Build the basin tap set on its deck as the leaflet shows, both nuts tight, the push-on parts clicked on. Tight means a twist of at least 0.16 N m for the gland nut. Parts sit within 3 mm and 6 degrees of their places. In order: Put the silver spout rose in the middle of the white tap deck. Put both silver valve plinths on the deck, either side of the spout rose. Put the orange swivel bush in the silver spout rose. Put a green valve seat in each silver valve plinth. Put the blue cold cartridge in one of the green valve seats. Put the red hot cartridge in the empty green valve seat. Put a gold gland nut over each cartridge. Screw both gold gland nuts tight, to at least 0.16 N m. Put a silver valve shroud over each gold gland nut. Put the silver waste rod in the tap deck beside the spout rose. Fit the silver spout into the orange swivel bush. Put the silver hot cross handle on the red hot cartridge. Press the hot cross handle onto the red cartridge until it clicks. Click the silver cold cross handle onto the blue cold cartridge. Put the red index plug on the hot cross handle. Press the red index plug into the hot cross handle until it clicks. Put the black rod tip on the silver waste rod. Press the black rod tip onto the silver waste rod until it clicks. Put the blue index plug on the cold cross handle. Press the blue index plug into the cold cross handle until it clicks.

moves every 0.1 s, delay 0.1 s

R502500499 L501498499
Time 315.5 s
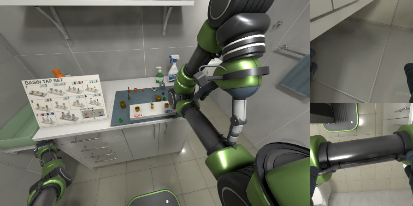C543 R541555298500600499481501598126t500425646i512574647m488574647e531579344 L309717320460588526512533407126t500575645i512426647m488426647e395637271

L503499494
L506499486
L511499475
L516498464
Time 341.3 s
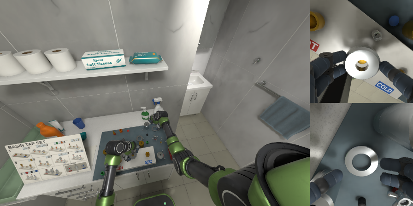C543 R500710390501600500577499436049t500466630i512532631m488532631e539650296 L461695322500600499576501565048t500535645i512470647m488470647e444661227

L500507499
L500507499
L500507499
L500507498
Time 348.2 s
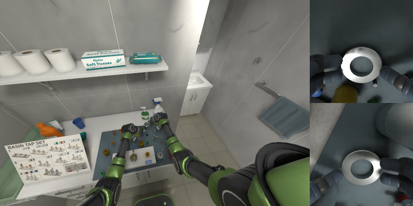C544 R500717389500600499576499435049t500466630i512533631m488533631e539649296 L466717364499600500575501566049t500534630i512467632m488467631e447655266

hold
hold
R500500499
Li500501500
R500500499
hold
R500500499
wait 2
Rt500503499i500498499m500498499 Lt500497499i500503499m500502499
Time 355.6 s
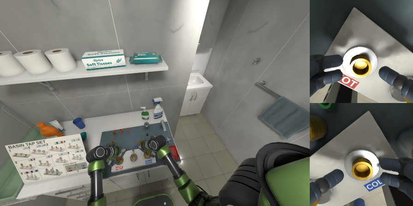C543 R487701330497600500594502466048t500467630i512532632m488533632e552661255 L434701321501600501575498566048t500532630i512467632m488467632e446661228

R495465551500506498500 L488472554499497500500t500501501
R496476548500505498500 L488478559499497500500
R496487539500504498500 L488482561500497501500t500501500
R498495524t500499501 L488486561500497501500
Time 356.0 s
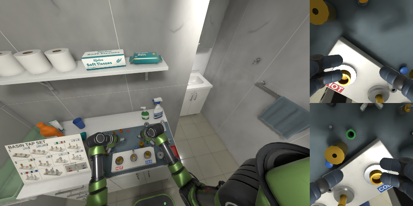C543 R486692345499600500592500461049t500467630i512532632m488533632e545660267 L431693338501600500573499569049t500533630i512467632m488467632e440660246

L488488560500497501500
L487491561500497501500
R501499499 L488494560501497501500
L489499552
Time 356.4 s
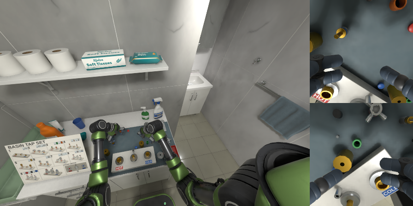C543 R485692348500600500592500460050t500466631i512532632m488533632e543659269 L427691356500600499571500571049t500534630i512467632m488467632e437657260

L492502540501498500500
L495503524
hold
hold
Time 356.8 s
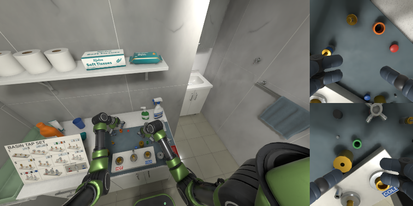C544 R485692348500600500592500460050t500466631i512532632m488533632e543659269 L424691368500600499569500572049t500534630i512467632m488467632e434651272

hold
hold
hold
Lt500502502i500498502m500498502
Lt500511510i500489509m500489509
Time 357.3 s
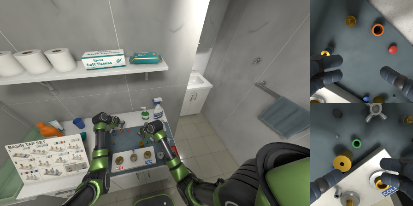C543 R485692348500600500592500460050t500466631i512532632m488533632e543659269 L424692369500600500569500572049t500534630i512467632m488467632e433651274

Lt500526516i500475515m500475515
Lt500534513i500469513m500469513
Lt500529506i500474507m500474507
Li500485501m500485501
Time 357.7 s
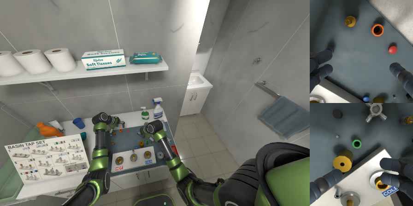C543 R485692348500600500592500460050t500466631i512532632m488533632e543659269 L424692369500600500569500572096t500557645i512444646m488444646e433651273

Lt500507499i500491499m500491499
hold
Lt500501500
Rt500498502i500502502m500501502
Rt500489509i500511509m500510509
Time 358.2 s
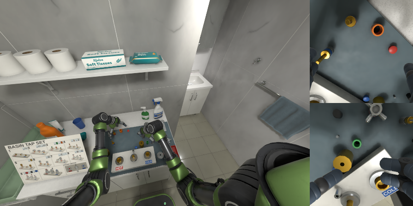C543 R485692348500600500592500460050t500466631i512533632m488533632e543659269 L424692369500600500569500572126t500575646i512427647m488427647e433651273

Rt500474515i500526515m500525515
Rt500466513i500531513m500531513
Rt500471507i500526507m500526507
Rt500484501i500515502m500516501
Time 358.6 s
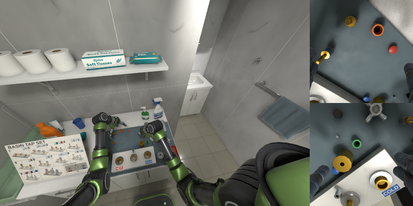C543 R485692348500600500592500460107t500437646i512561647m488561647e543659269 L424692369500600500569500572126t500575646i512427647m488427647e433651273

Rt500493499i500509499m500509499
Ri500505499m500505499
hold
R500503501t500508500i500492500m500492500 L500499502500498501500t500492500i500509500m500509500
R500508505500501499500t500511500i500488500m500488500 L499499507500494501500t500488500i500512500m500512500
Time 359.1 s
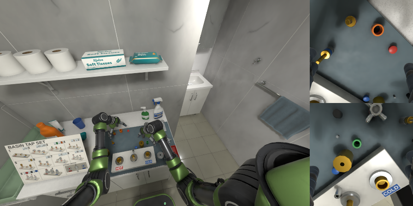C543 R485692348500600500592500460126t500426646i512574647m488573647e543659269 L424692369500600500569500572126t500575646i512427647m488427647e433651273

R499518510t500511500i500489500m500489500 L498503514499489501500i500512500m500511500
R498528514499502498500t500510499i500490499m500490499 L496512521499483501500t500490499i500511499m500511499
R498533515499502498500t500510499i500489499m500489499 L495520526499480501500t500490500i500511500m500511500
R499532512499502498500t500510500i500489500m500489500 L495527528499478501500t500489500i500512500m500511500
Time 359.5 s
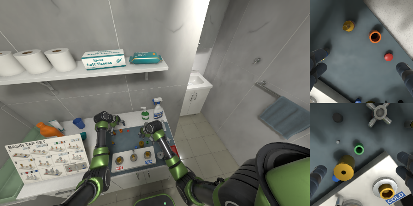C543 R485698351502600499591498459102t500440646i512558647m488558647e542659271 L423693374499600499560501580101t500561646i512443647m488442647e433649276

R500523507t500511500i500488500m500488500 L496528525499479501500t500489500i500512500m500512500
R500513503t500512500i500487500m500487500 L497526519500483501500t500489500i500512500m500512500
Rt500511500i500488500m500488500 L498520511500488501500t500489500i500512500m500512500
Rt500511500i500488500m500488500 Lt500489500i500512500m500512500
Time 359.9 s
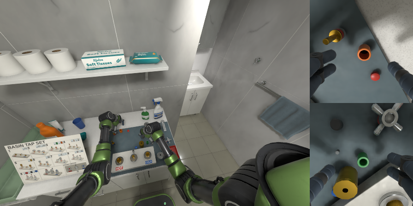C544 R484705354503600499591497458071t500455646i512542646m488542647e541658272 L421703381499600497540503592071t500546646i512458647m488458647e433646282

Rt500512500i500488500m500488500 Lt500489500i500512500m500512500
Rt500512500i500488500m500488500 Lt500488500i500506500m500511500
Rt500512500i500490500m500494500 Lt500494500i500505500m500505500
Rt500505500i500495500m500495500 Lt500495500i500504500m500504500
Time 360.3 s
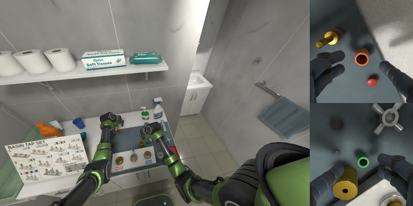C543 R484706354503600499591497458044t500468646i512529647m488530647e541659273 L421705382499600497537503593047t500533646i512468647m488470647e434645283

Ri500499500m500499500 Lt500497499i500503500
Rt500504499i500497500m500495500 L501500499t500496500i500503500m500504500
Rt500503500i500499500m500499500 L502504499t500494500i500505500m500505500
Rt500507498i500495499m500496499 L502509499501500500500t500495500i500505500m500505500
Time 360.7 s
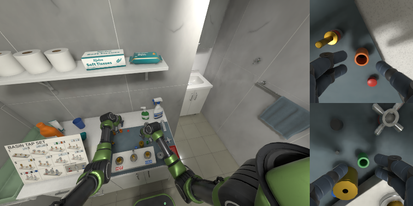C543 R484706354503600499591497458037t500473645i512526647m488526647e541659273 L421705382499600497537503593040t500529646i512472647m488473647e434645283

Rt500501500i500499500m500499500 L502512500t500494500i500505500m500505500
Rt500499500i500501500 L501514499t500494500i500505500m500505500
Ri500502501 L501512499t500495500i500505500m500505500
L501509499t500495500i500505500m500505500
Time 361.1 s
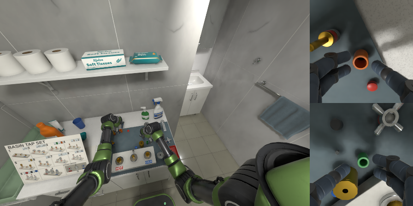C543 R484706354503600499591497458034t500474645i512525646m488526647e541659273 L422709382498600498537503593028t500523646i512477647m488478647e434645283

L501505499t500494500i500505500m500505500
Li500505500m500505500
Lt500494500i500505500m500505500
Lt500499500i500501500m500501500
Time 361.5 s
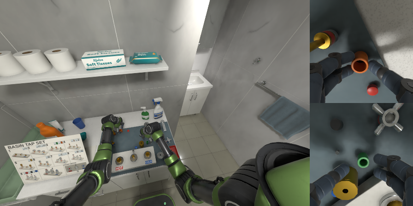C543 R484706354503600499591497458036t500473645i512526647m488526647e541659273 L422711382499600498537503593018t500518646i512482647m488483647e434645283

Lt500494497i500504498m500504498
L500500499t500489495i500508497m500508497
Lt500486494i500510496m500510496
L501498498m500510496
L503492494500501500500
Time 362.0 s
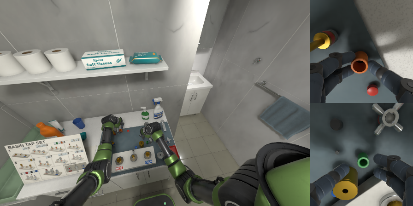C543 R484706354503600499591497458036t500473645i512526647m488526647e541659273 L422711382499600498537503593016t500516645i512483646m488483647e434645283

L508484488500502500500
L517477475500506500500
L526474460500509500500
L533474449500511500500
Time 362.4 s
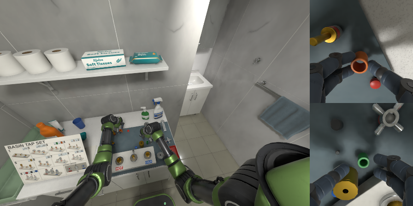C544 R484706354503600499591497458036t500473645i512526647m488526647e542658272 L425706378499600498541503591016t500516645i512483646m488483646e436650276

L537475443500512500500
L538478442499512500500
L539480441499513500500
L538482441499513500500
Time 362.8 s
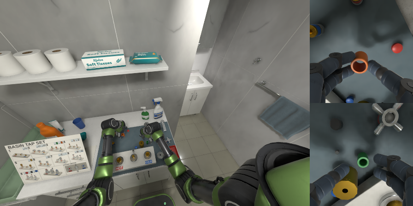C543 R484705354503600499591497458036t500473645i512526647m488526647e541659273 L436699361498600499552502585016t500516645i512483646m488484646e440657260

L539483441499513499500
L539484440499513499500
L539485440499513500500
L539486440499513500500
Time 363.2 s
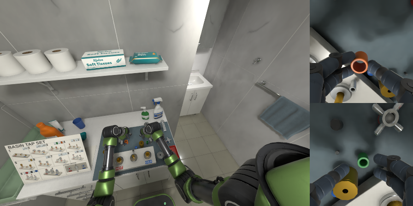C543 R484706354503600499591497458036t500473645i512526647m488526647e541658273 L448693343498600499564502577016t500516645i512483646m488484646e444660244

L538489442500512500500
L533495450499510499500
L525501462499508499500
L515502477
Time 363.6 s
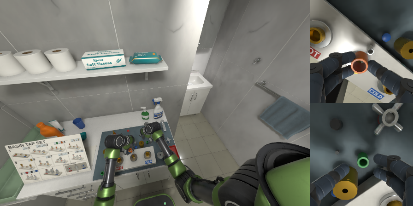C543 R484706354503600499591497458036t500473645i512526647m488526647e541658273 L459690326497600499573503568016t500516645i512483646m488484646e444661231

L507502489500503500500
hold
hold
hold
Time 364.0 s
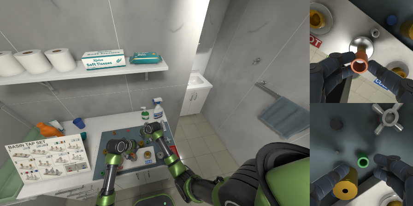C543 R484706354503600499591497458036t500473645i512526647m488526647e541658273 L462691322497600499575503566016t500516645i512483646m488484646e444661229

hold
L500500499499500500500
L500503501499500501500
L500505502
L500507501499500501500
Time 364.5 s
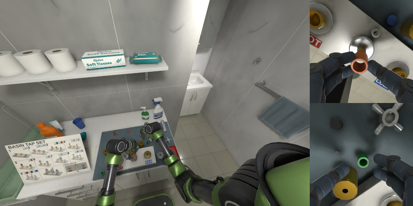C543 R484706354503600499591497458036t500473645i512526647m488526647e541658273 L462691322497600498575503566016t500516645i512483646m488484646e444661229

L501507500
L501507499
L501507499
L500507499
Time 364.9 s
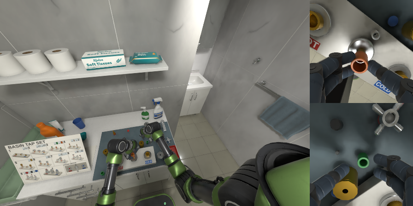C543 R484706354503600499591497458036t500473645i512526647m488526647e541658273 L462694322497600497575504566016t500516645i512483646m488484646e444661229

L500507499
L500507499
L500507499
L501507499
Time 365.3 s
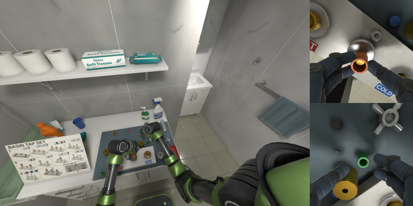C543 R484706354503600499591497458036t500473645i512526647m488526647e541658273 L462696322497600497575505566016t500516645i512483646m488484646e444661229

L501507499t500489496i500510496
L501507499
L500507499
L500506499
